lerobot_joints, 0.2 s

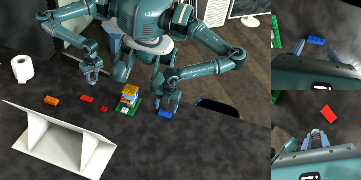R joints 83 44 -93 123 -98 86 22, 360 -137 71, 0 0 -100, 84 -54 0, 30. L joints 83 65 -96 121 80 -81 -123, 375 266 50, 1 0 -100, 0 100 0, 76. Torso joints 285. Base. Camera 1390 462 1169, -67 -24 -70, -37 93 4
{"right_j1.pos": 83.0, "right_j2.pos": 43.5, "right_j3.pos": -92.7, "right_j4.pos": 122.9, "right_j5.pos": -98.4, "right_j6.pos": 86.5, "right_j7.pos": 22.3, "right_grip.pos": 27, "left_j1.pos": 82.8, "left_j2.pos": 65.4, "left_j3.pos": -96.1, "left_j4.pos": 121.4, "left_j5.pos": 80.4, "left_j6.pos": -80.7, "left_j7.pos": -122.9, "left_grip.pos": 69, "t1.pos": 285.1, "forward.pos": 0.0, "left.pos": 0.0, "turn_left.pos": 0.0}

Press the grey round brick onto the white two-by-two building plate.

{"right_j1.pos": 83.8, "right_j2.pos": 33.7, "right_j3.pos": -89.9, "right_j4.pos": 114.7, "right_j5.pos": -96.2, "right_j6.pos": 88.6, "right_j7.pos": 38.6, "right_grip.pos": 0, "left_j1.pos": 82.8, "left_j2.pos": 65.4, "left_j3.pos": -96.1, "left_j4.pos": 121.4, "left_j5.pos": 80.5, "left_j6.pos": -80.6, "left_j7.pos": -122.9, "left_grip.pos": 69, "t1.pos": 285.1, "forward.pos": -0.1, "left.pos": -0.1, "turn_left.pos": 0.0}
